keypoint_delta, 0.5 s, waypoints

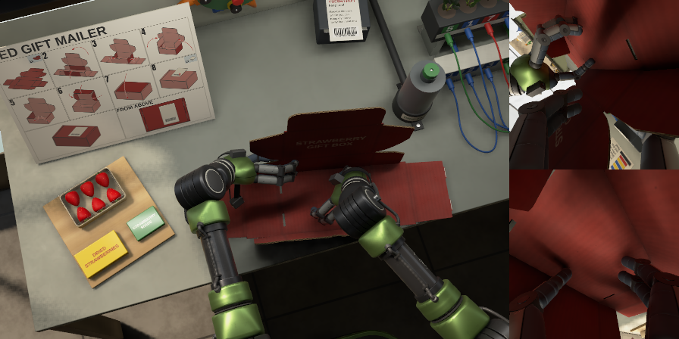R 160 1346 356, -29 95 11, -48 -4 -88, 69, tips 0 -41 146, 12 47 147, -12 42 146. L 65 1283 411, 90 38 21, -43 67 61, 38, tips 0 30 144, 12 -25 144, -12 -25 144. Base. Camera 2168, 0 95 30, 100 0 0

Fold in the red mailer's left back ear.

R501510498501501503496500495t500498500i500502500m500500500 L470499507471535515499525487t500508503i500489503m500489503 B500500500
